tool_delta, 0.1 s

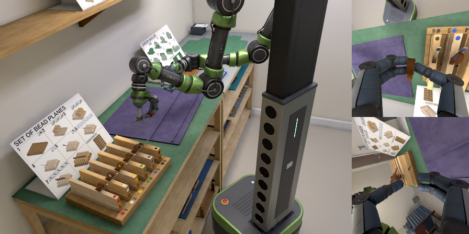R -119 750 1392, -58 57 -59, 43 82 38, 24, tips 0 -21 129, 12 20 130, -12 20 130. L -166 739 1130, 24 96 16, -53 27 -80, 8, tips 0 13 128, 12 -12 130, -12 -11 130. Base. Camera 972, -4 55 83, 100 8 0

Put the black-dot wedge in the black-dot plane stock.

R520542453485500494499t500500500i500500499m500499500 L529538482486526486492t500488493i500508496m500509495 B500500500
